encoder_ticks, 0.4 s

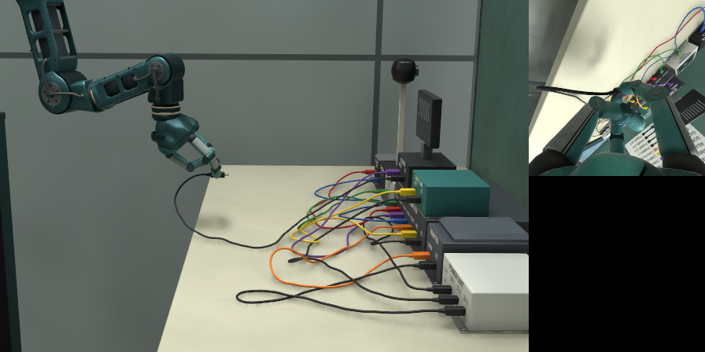R joints 16 6 105 0 -110 -32, 483 -68 113, 62 17 -76, 74 20 65, 20, tips 0 29 106, 12 7 151, -11 6 150. Torso joints 825. Base. Camera 796 -1614 480, -13 97 -23, 99 13 1
2234,2116,3238,2050,791,1689,20,0,29,106,12,7,151,-11,6,150,825,0,0,2048

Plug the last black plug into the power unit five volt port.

2229,2122,3230,2046,791,1688,6,0,29,106,-3,-2,142,3,-2,141,825,-4,0,2033
